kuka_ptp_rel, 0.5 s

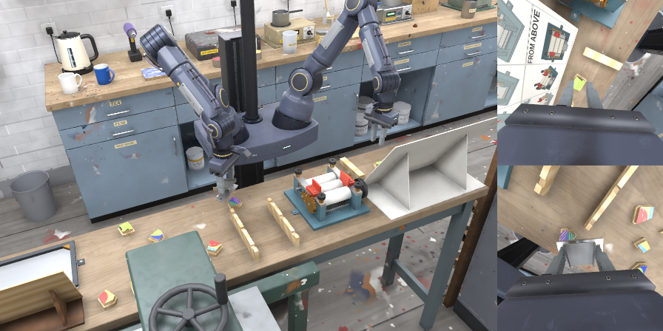R joints 32 21 30 122 -44 47 -12, 365 -259 125, 0 0 -100, 65 -76 1, 54. L joints 33 18 24 112 -34 53 -62, 393 318 159, 0 0 -100, -95 -30 0, 24. Torso joints 584. Base. Camera 1437 -578 964, -77 29 -57, 38 92 -5

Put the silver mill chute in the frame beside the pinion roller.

R: PTP_REL {A1 -20.37, A2 4.93, A3 1.16, A4 5.92, A5 -3.34, A6 -0.30, A7 40.53}
R: GRIP(43.8)
L: PTP_REL {A1 0.29, A2 -0.18, A3 -0.17, A4 0.30, A5 0.07, A6 -0.45, A7 -0.13}
